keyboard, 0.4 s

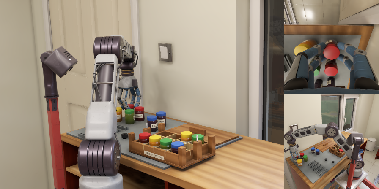R -84 535 2126, 0 100 0, 73 0 69, 29, tips 19 -23 147, 18 23 147, -18 22 147, -18 -22 147. Base. Camera 601, -1 22 98, 100 5 0

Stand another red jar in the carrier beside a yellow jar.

> x16 thumb 0 7 -2 index 0 -9 -4 middle 0 -9 -3 ring 0 9 -3
